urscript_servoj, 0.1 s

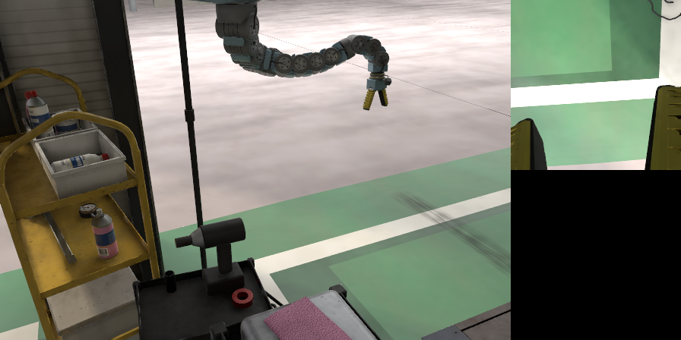R joints -114 21 31 10 20 -38 67, 334 597 974, 9 -4 -99, -4 -100 4, 92. Torso joints 293. Base. Camera 1531 -939 1590, -73 52 -44, 59 81 -2
servoj([-1.9978, 0.3680, 0.5394, 0.1791, 0.3433, -0.6698, 1.1609])
rq_move(0)
set_torso([0.293])
set_base([0.000, 0.000, 0.0000])

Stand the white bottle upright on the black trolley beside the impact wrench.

servoj([-1.9345, 0.4034, 0.4707, 0.1295, 0.0419, -0.6113, 1.1127])
set_torso([0.294])
set_base([0.000, 0.000, 0.0001])
